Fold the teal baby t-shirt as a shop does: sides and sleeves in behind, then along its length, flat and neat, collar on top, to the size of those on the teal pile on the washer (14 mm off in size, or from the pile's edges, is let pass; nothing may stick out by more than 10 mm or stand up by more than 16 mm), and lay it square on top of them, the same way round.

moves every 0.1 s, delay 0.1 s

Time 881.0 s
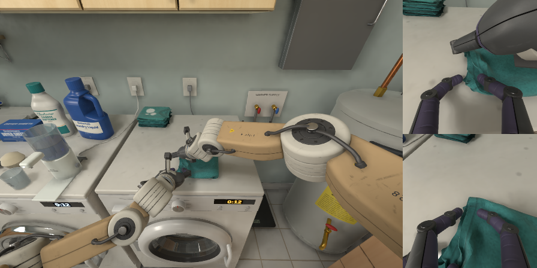C537 R483618374467570563593511536024t500479646i500520647e549547301 L480619353511555583599493492024t500521646i500480647e416599273 E497536

R496496499 L496496499500501501500
R498491498 L498491497
R502484498 L501484496
R508478498 L505478494
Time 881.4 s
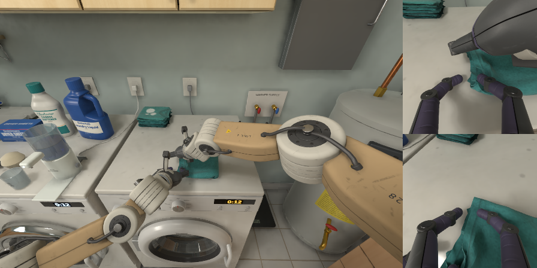C537 R481617374467570564592511537024t500479646i500520647e547547300 L478617353511556582599496490024t500521646i500480647e415599272 E497536

R512477498 L510476493
R511483499 L508483494
R505492499 L504493497
hold
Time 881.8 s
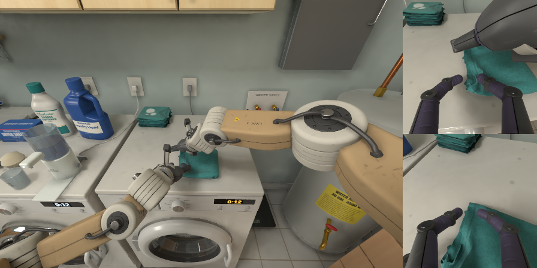C537 R484609374467569564592511536024t500479646i500520647e552541301 L480610351511556582599496490024t500521646i500480647e416596276 E497536

hold
hold
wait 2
L502499499
hold
